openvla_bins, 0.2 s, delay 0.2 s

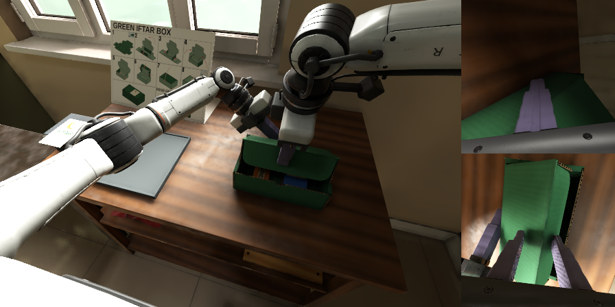R 124 -8 465, 7 46 89, -27 86 -43, 45. L 163 -27 612, 73 60 32, 62 -39 -68, 0. Base. Head 17 47. Camera 480, 0 -68 -73

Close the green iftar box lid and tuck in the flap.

127 138 132 147 132 124 90 128 128 128 128 128 128 0 128 128 128 128 128
